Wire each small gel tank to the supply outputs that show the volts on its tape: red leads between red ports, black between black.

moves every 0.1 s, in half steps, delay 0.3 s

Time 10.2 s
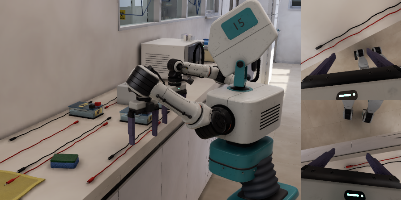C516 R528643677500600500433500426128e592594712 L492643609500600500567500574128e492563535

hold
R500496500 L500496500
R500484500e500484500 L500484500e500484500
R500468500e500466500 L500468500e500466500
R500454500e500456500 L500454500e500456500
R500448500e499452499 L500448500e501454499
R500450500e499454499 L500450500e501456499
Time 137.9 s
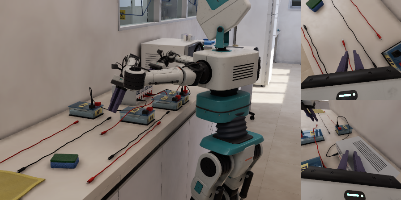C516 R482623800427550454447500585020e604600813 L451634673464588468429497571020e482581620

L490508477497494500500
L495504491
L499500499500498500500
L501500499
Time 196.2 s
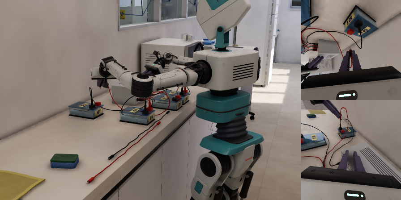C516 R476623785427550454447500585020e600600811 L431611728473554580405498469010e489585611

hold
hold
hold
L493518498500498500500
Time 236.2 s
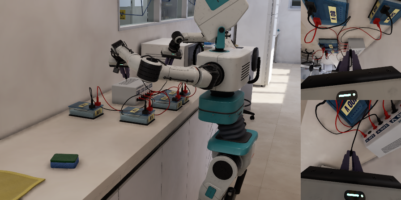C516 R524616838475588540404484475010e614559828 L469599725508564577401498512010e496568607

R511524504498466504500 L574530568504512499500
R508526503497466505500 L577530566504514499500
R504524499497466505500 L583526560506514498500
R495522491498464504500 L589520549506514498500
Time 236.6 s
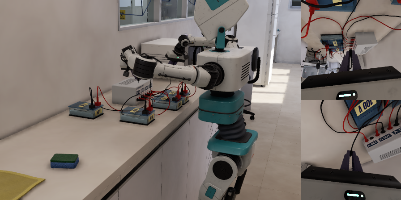C516 R526622840462587531415480452010e626567830 L485605741516561577402498522010e491567616

R484522479498464504500 L594516537506516498500
R468524467498466507500 L599510522507520496500e492502534
R457522458497468508500 L603502508509524495500
R452518452497470505500 L601496496507526496500
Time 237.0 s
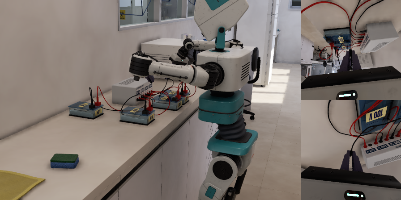C516 R527627840452586517432476431010e634574829 L503611755525558577405499532010e487567627

R449514452497474505500 L594494489506524495500
R458512462497480505500 L573496489504518496500
R472508474498486504500 L549496492503512497500
R485502486500492503500 L529498496
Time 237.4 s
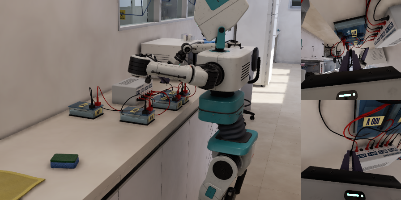C516 R518632831446584503452472417010e630574830 L525612757540553575412499547010e486569633

R493500493 L513498499501502499500
L504500499
L501500499
R500500500500498500500
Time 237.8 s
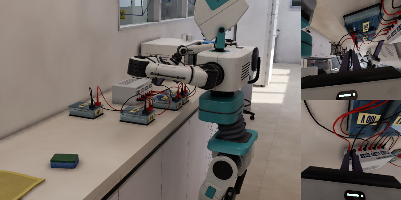C516 R511634825444582495462469413010e624573831 L537611755548551572417500555010e485570635

Re501490499
hold
hold
R501502499
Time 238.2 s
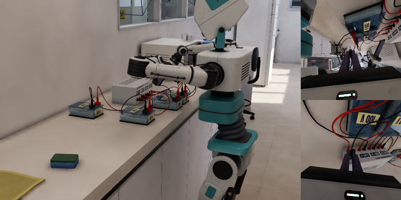C516 R511634825443582495463469412010e624573831 L538611755548550572417500556010e485571634

R500504497 L499506501
R499508496 L493524504
R495514491 L485542508
R492522488 L484558509
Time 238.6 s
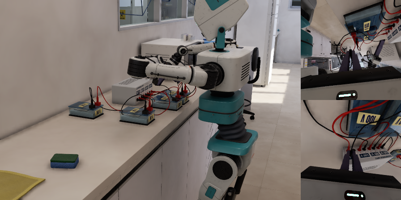C516 R511634825443582495463469412010e624572831 L538611755548550572417500556010e485571635

R491526484 L487564509
R491530481 L491558505e497528505
R491532481 L496546501e498520504
R490530482 L499534499e500516506
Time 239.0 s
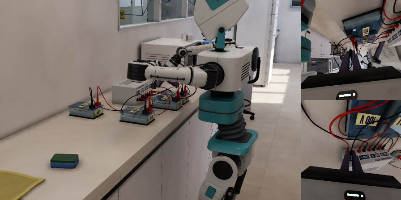C516 R510637823444582495463469412010e623572831 L536619757548550572417500556010e484576636

R490524485 L499526499e499514501
R489516494 L497530497499500501500e500510503
R489508499 L498536494494500502500
R487502503 L496538493
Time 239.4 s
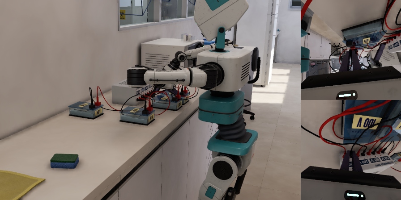C516 R508644819444582495463469412010e619572831 L534630757548550572417500556010e484582637

R487500506 L496538493493500504500
R487502506 L497540497
R488502505 L500536500
R491500505 L500526500491500502500
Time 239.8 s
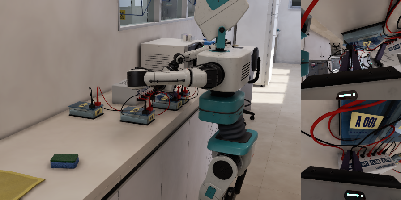C516 R506646818443582495463469412010e616572831 L534633757548549573417499556010e484584637

L500516500
L500510500494502502500
L500506500496502501500
L500504500
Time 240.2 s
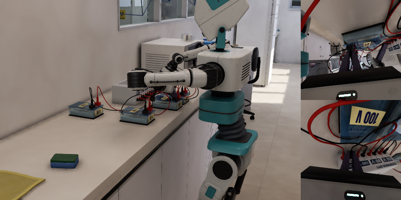C516 R504646819444583495463469412010e614572831 L534633757548549573417499555010e484585637

hold
hold
L500504500499500501510
hold
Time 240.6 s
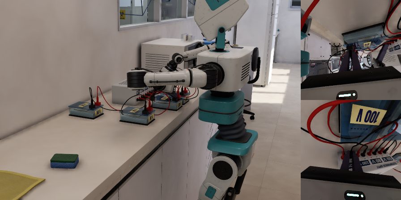C516 R504646819444582494463469412010e614572831 L534633757548550572417500556010e484584637

hold
hold
hold
L499500499
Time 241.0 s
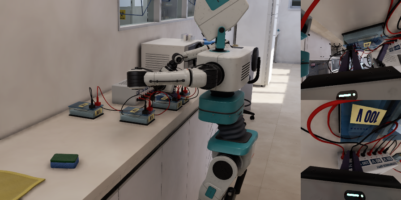C516 R504646819444583494463469412010e614572831 L535634757548550572417500556020e484584638

hold
L500500500
hold
hold
